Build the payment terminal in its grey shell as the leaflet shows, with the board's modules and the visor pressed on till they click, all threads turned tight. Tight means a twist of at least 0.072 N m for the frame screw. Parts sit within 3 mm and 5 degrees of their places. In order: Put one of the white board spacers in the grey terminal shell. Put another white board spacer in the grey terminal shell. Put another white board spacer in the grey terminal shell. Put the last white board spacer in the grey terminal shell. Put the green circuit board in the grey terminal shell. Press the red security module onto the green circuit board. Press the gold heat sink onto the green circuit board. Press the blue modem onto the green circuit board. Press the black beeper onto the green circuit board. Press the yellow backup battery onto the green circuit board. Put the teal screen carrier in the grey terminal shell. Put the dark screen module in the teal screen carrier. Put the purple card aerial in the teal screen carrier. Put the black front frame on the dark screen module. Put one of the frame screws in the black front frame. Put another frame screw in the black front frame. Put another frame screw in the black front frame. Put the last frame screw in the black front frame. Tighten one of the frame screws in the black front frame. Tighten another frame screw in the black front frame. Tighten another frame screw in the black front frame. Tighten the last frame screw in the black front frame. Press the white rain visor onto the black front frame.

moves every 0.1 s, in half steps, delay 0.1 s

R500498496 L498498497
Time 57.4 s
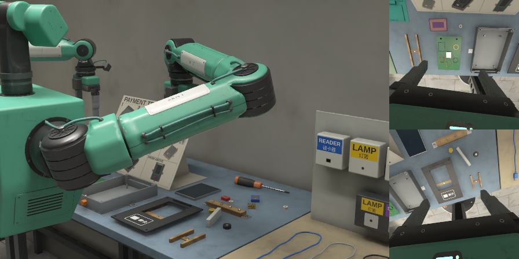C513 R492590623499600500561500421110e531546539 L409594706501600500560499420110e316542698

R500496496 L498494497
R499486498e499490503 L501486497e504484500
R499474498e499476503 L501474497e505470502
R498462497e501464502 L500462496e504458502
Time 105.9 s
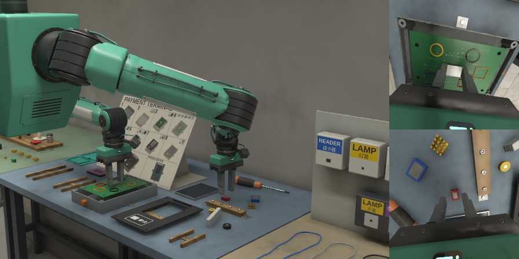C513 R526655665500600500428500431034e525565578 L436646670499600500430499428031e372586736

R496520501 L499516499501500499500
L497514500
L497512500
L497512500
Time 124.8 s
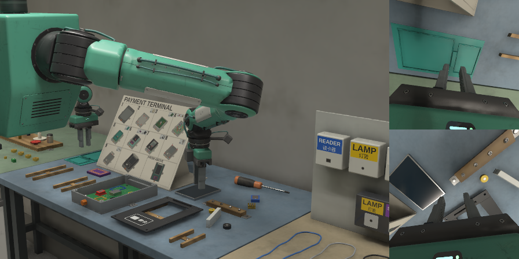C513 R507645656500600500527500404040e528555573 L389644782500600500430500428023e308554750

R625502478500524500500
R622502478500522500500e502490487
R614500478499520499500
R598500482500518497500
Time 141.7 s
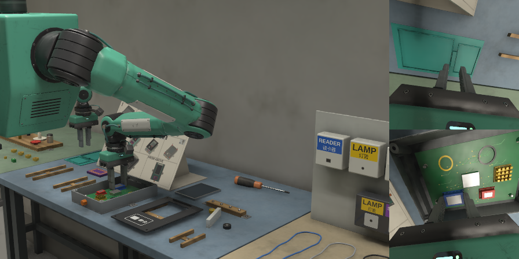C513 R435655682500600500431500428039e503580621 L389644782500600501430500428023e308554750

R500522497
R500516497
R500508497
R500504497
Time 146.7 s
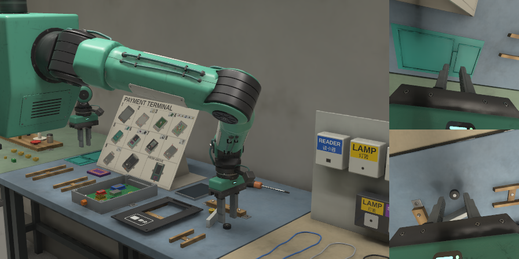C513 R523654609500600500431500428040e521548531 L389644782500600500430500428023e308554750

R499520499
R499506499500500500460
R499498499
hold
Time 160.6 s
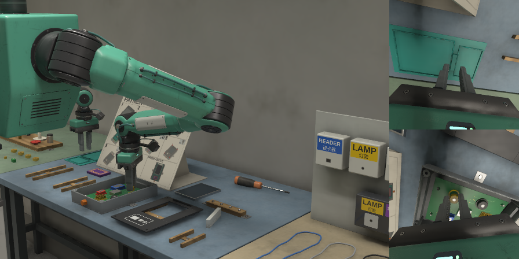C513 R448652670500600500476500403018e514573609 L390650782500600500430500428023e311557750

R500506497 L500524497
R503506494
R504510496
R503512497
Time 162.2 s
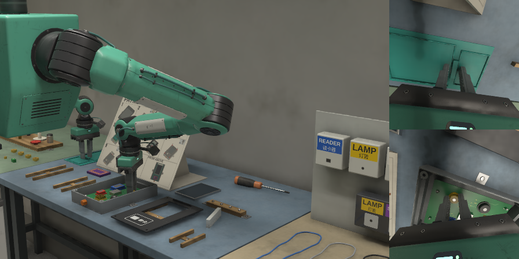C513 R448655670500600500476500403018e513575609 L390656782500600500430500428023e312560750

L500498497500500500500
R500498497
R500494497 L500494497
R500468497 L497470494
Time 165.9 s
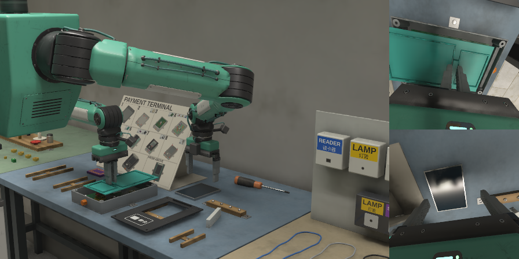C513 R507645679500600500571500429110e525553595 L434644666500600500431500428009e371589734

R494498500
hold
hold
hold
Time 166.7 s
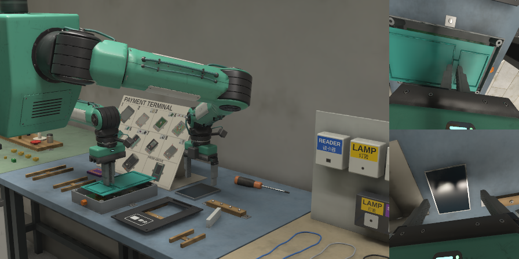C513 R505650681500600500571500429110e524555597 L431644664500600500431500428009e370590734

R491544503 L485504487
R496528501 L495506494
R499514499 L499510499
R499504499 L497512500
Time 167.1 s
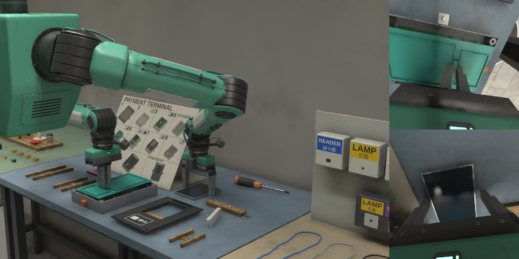C513 R504659682500600500571500429110e522561600 L429645662500600500432500427009e370592733

L497514500
L497514500
L499512499
L499510499499500501500
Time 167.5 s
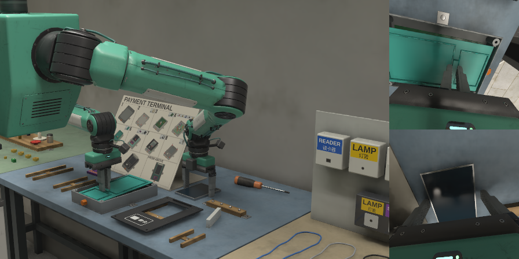C513 R504659682500600500571500429110e522561600 L429648662501600501431501427009e369593733

hold
hold
L499488499
L499472499
L499472499
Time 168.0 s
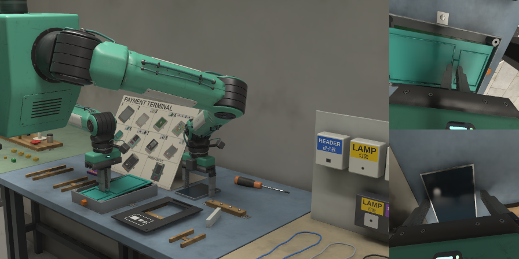C513 R504659682500600500571500429110e522561600 L429647662500600500431500427009e369593733

hold
hold
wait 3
L497498500
L496500501
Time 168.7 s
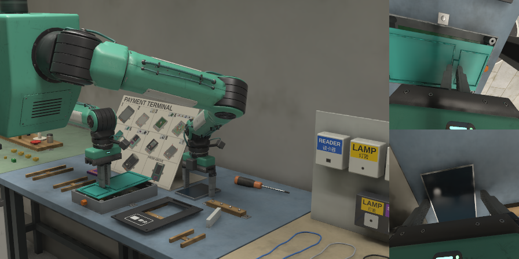C513 R504659682500600500571500429110e522561600 L429645662500600500431500427009e370592733

hold
hold
hold
L499500499501502501500
L499504499
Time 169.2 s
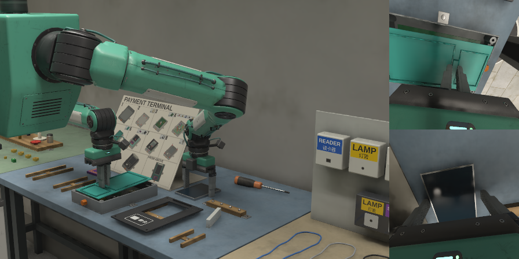C513 R504659682500600500571500429110e522561600 L429645663500600500431500427009e369592733

L499506499
L497508497
L497508497
L497506497
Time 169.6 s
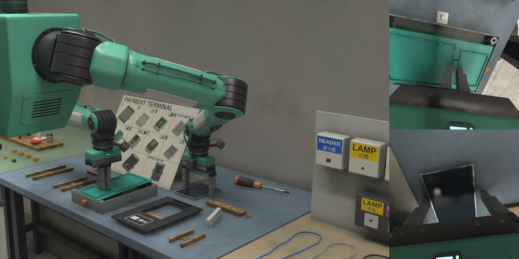C513 R504659682500600500571500429110e522561600 L429646662499600501431500428009e369592733

L496504498500502500500
L496504498
L497504500499500501500
L499504501497500503500
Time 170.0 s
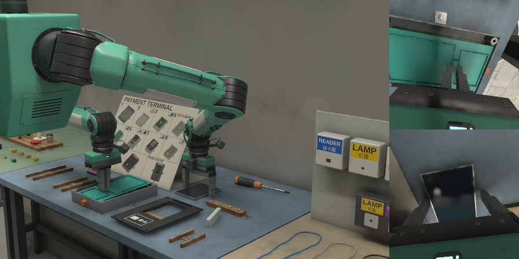C513 R504659682500600500571500429110e522561600 L428648662499600501430500428009e369593732

L499504501497500503500
L499504501497500503500
hold
L499500499
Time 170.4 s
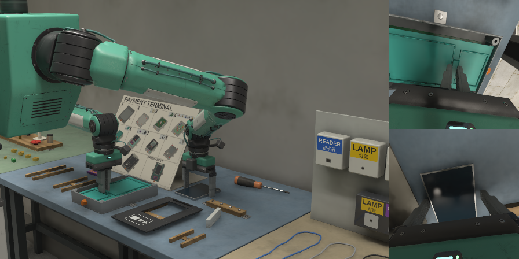C513 R504659682500600500571500429110e522561600 L428649662497600498431496428009e369593732

hold
hold
R499498499500500500460 L497498500500500500510
R499498499500500500460 L497498500500500500506
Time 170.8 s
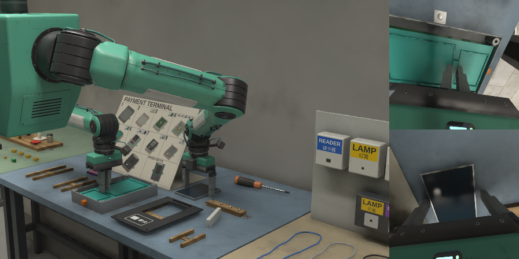C513 R504659682500600500571500429110e522561600 L429649662496600498431496428011e369593732

R499498499500500500460
R499498499500500500490
R499494499500500500490 L499496499
R497472497500500500490 L497474503500498500500
R495446494e511468495 L497454511500492500540
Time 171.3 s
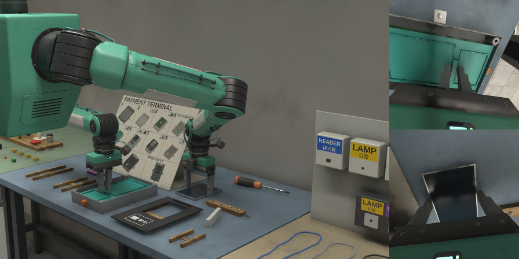C513 R504659682500600500571500429095e522561600 L428649662496600498431496428015e369593732

R484430480 L489458541503474500540
R469428461 L479476572503454500540
R450448435499498499500 L472492601503436500540
R430470420 L468500615503426500532e399476535
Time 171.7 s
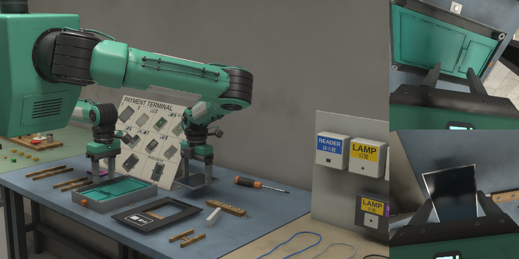C513 R501647677500600500571501429095e525554595 L427642670496600498444497417064e363590737

R413488425 L467504622504422499500
R400492446 L471504624504422499500
R388496477500498500500 L469504625504422499500
R385494506 L469504622504422499500
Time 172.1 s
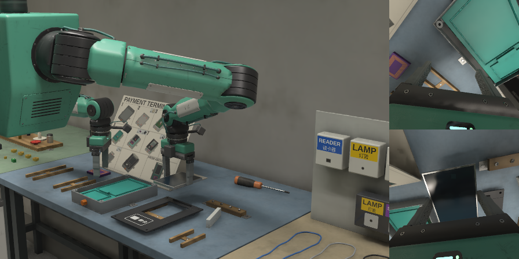C513 R484642663500600500571500430095e527552588 L420642696498600499497499400096e341585743

R383494525 L468504624504422499500
R384492535 L470504619503422497500
R386492539 L471502607503430497500
R393494538501498501500 L476504586501444499500e465480503
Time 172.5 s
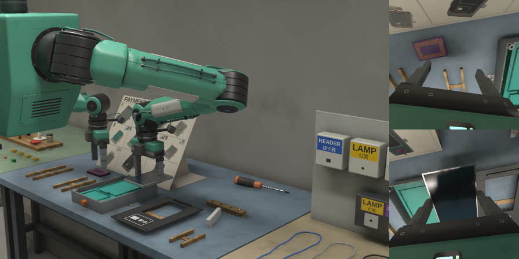C513 R460641667500600500572499430095e522558603 L414643722499600500552500415096e324580744

R410502530 L487514553501466499500
R436510522 L495522524501484499500
R466524510 L498518504
R487532501
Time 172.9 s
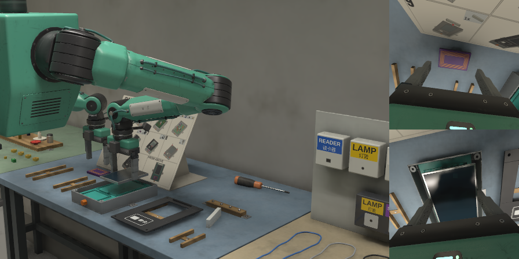C513 R441642674500600500572500431095e513563619 L410647735500600500574500433096e319578744

R500522497
L502498496
hold
hold
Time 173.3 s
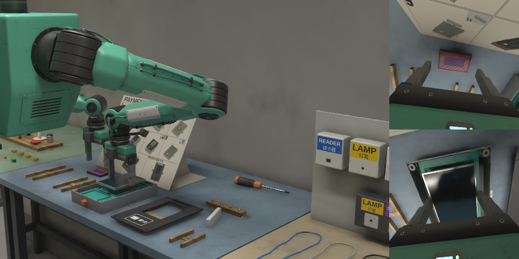C513 R440647674500600500572500431095e511566620 L411648735500600500574500433096e319579744

hold
hold
hold
R502498496 L502496496
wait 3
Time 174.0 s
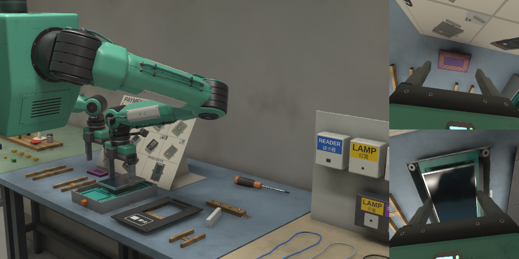C513 R440647674500600500573500431095e511566620 L411647735500600500574500433096e319579744

R500502497 L500520497500498500500
R503506497 L500542500500496500500
R503514497 L500546500500496500500
R501518499 L501534499
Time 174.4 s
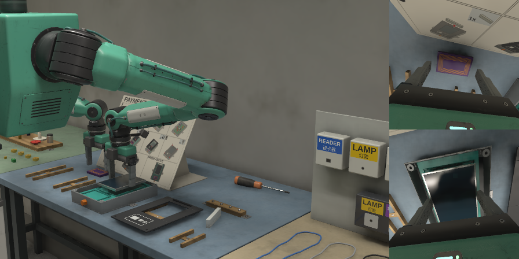C513 R440648674500600500573500431095e511566620 L411653735500600500575500434096e319580743

R500516497 L502518496
R500508497
R500502497 L499498499
hold
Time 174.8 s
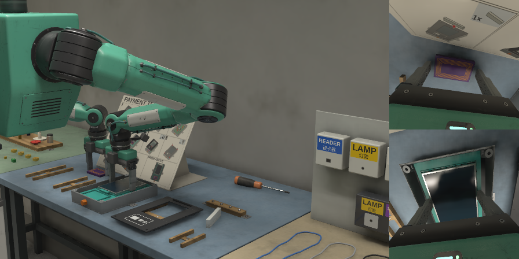C513 R440651674500600500572500431095e510568619 L411657735500600500576500434096e320583742

hold
hold
R500500497500500500510 L500498497501500501460
R500500497500500500507 L500498497501500501460
L500498497500500500460
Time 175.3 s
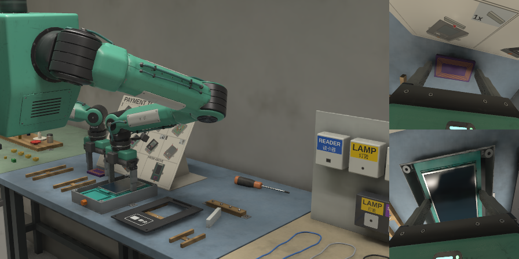C513 R440651674500600500572500431105e510568620 L411657735500600500575500434081e320583742

L500498497500500500490
R502486496 L500484497500500500490
R503462492 L500458497500500500490
R518446478500498500460 L502436484
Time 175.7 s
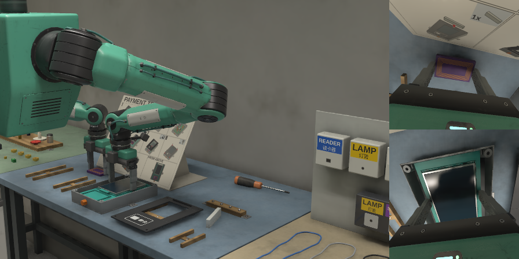C513 R440649674500600500573500431102e510568619 L411655735500600500575500434079e320582742

R538450453500494500460 L505428459
R559460428500490500479 L512442428
R573468412500488500500e557452405 L516468400500502500500e533516500
R581472408500488500500 L516490383
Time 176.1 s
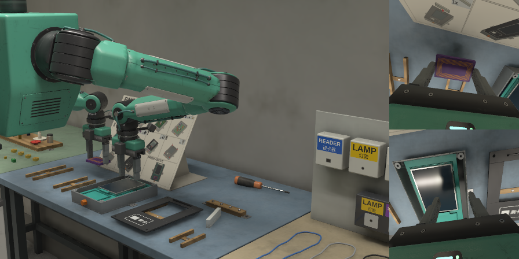C513 R449640664500600500576500435060e518560610 L413643725500600500575500434079e321580743

R581474405500488500500 L516496377500502500500
R579474406499488499500 L515500379500502500500
R579472406499488499500 L515500379500504500500
R579472406499486499500 L516502380
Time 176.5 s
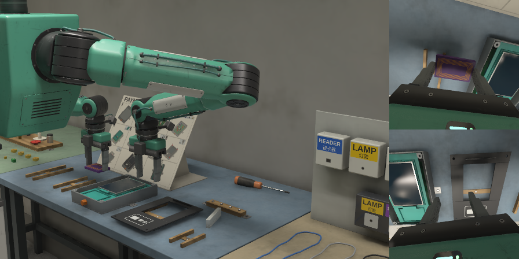C513 R467634644500600500581500442060e528550585 L416642700500600500574500433079e331588740

R578472408499486499500e503454360 L516500380
R570476414500488500500e490458372 L515500382500502500500
R559480428500492500500 L513500380
R540494452499494499500 L513502389499502499500e572542448
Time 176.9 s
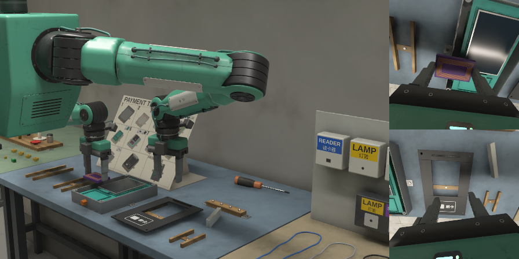C513 R482629626500600501586501450060e529541555 L420643675499600501573501432079e345600732

R521512475 L511500404499502499500
R506520492 L508506432
L503514462
R497500500500500500500 L501516483
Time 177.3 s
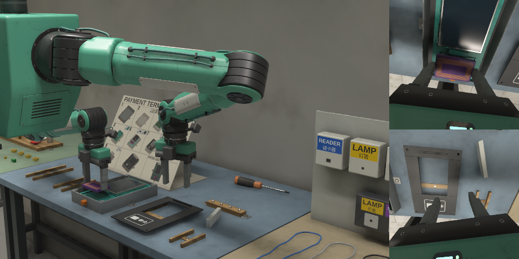C513 R487631621500600500587500452060e527540545 L423644657500600500573500431079e358608722

L497508494
R497498500
hold
hold
hold
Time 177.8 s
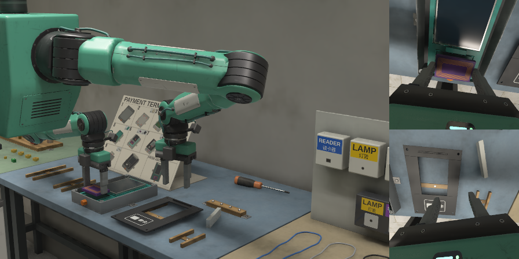C513 R487631621500600500587500452060e527540545 L423646655500600500572500431079e358609720

hold
R494498503 L496500504
hold
hold
hold
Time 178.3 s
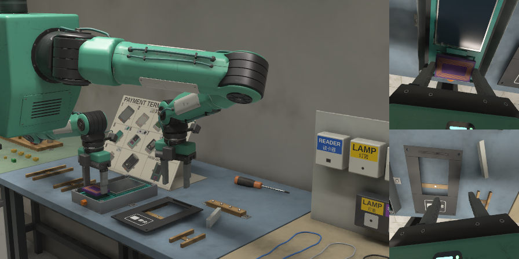C513 R487631621500600500587500451060e527540545 L423646656500600500572500431079e358609720

R497498500 L494502500
L494506500
L494512500
L497516500
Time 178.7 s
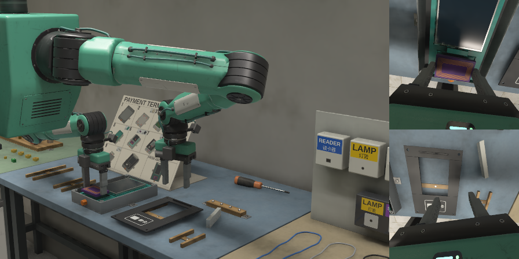C513 R487631621500600500587500451060e527540545 L422647656500600500572500431079e357609720

L497514500
L499508499
L497504500
hold
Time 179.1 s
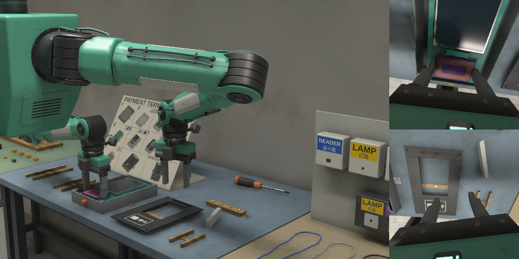C513 R487631621500600500587500452060e527540546 L422649656500600500572500431079e356609720

hold
L497500500500500500510
L497500500500500500507
hold
hold
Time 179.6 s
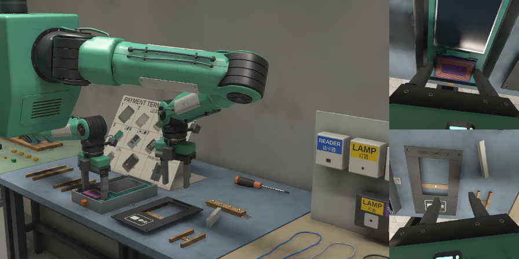C513 R487631621500600500587500452060e527540546 L422650656499600500572500431085e357609720

R484500509500504500492 L497490503
R464504526500510500500 L494472508501502499500
R441508548500518500500 L481462529500504500474
R416514565500524500500e513536622 L463464560500508500500e457462551
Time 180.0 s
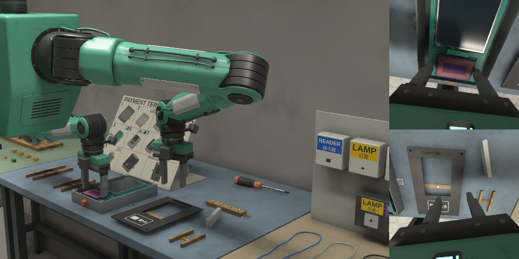C513 R484632623500600500586500449052e528541550 L422647656500600500572500431086e357609720

R409514572500526500500e506542635 L446470586500510500500e429446567
R416512565500524500500e494544619 L440470600500512500500
R438518545500520500500e490538583 L436470601500512500500
R464526523 L436468601500512500500
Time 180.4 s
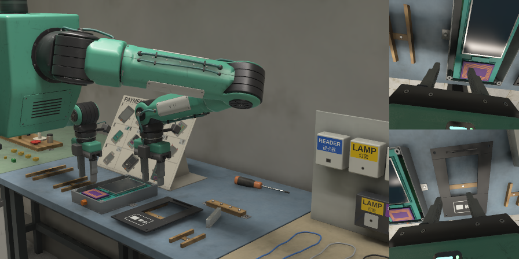C513 R467635637500600499576500435052e529550575 L412641673500600500567500426060e343599733

R487524507503504500500 L439468599500512500500
L438468603501514501500
R499502499 L439470601501514501500
L439470601499512501500
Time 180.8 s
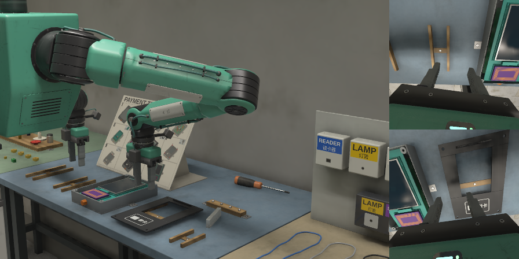C513 R462639640500600500572500430052e527554581 L399634695500600500560500420060e320581742

L446472592500510500500
L454476579500508500500
L467492553500506500500
L482512528501504501500
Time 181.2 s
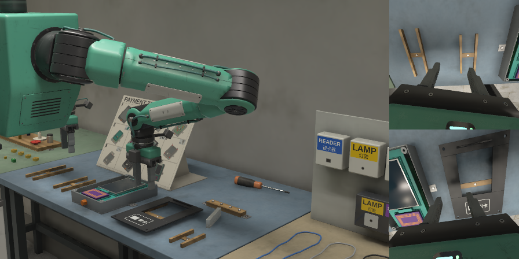C513 R462639641500600500572500431052e527555581 L388628714500600500553500415060e300564743

L494520508
hold
L500502497500500500500
R500498497
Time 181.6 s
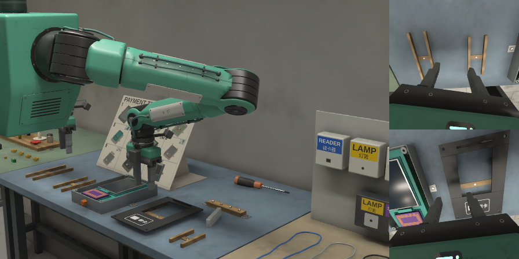C513 R462639641500600500572500431052e527555581 L386631718500600500552500414060e297563743

L497498497
hold
hold
R502500496 L502498496
hold
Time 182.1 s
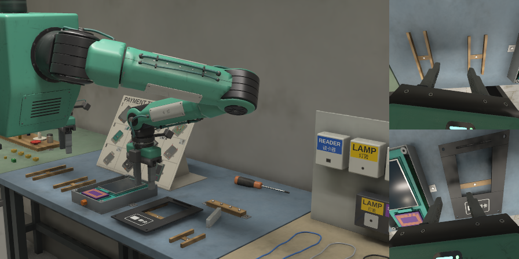C513 R462639641500600500572500431052e528554581 L385631718500600500552500414060e297563743

hold
hold
R496522496500500500491
R495548494
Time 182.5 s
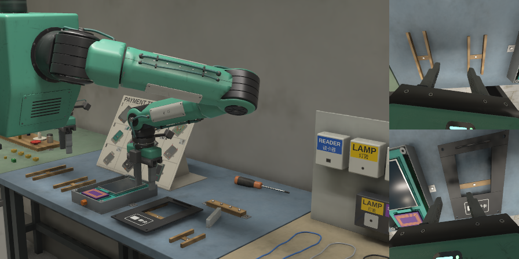C513 R462639640500600500572500431052e528554581 L386631718500600500552500414060e297563743

R495564494
R496566496
R499552496
R500536497500500500500
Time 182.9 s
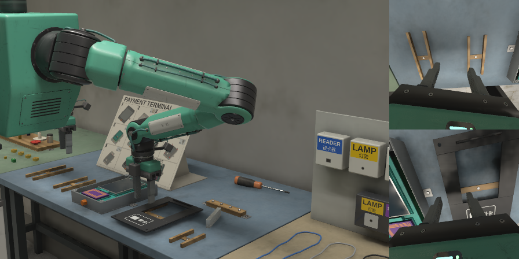C513 R461651640500600500572500431047e526561582 L386631718500600500552500414060e297563743

R500518497
R499506499500500500460
R499498499500500500460
R499498499500500500490
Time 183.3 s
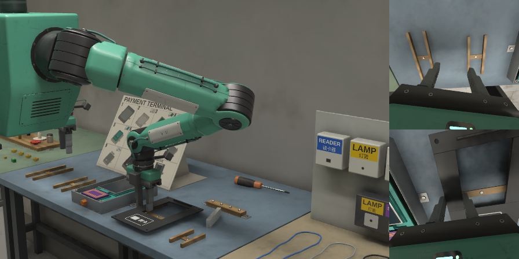C513 R461656639500600500572500431035e525564582 L386631718500600500552500414060e297563743

R499498499500500500490
R499498499500500500490
hold
R500494497
R499468499
R493440504
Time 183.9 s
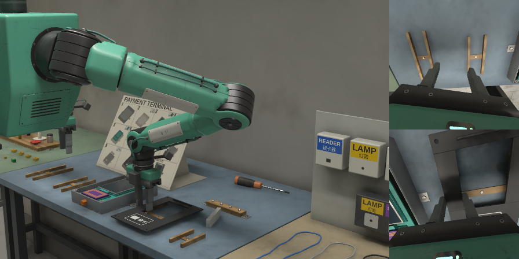C513 R461656639500600500572500431035e525564582 L386631718500600500552500414060e297563743

R471428522
R446434542e494484575
R422460563
R406486578
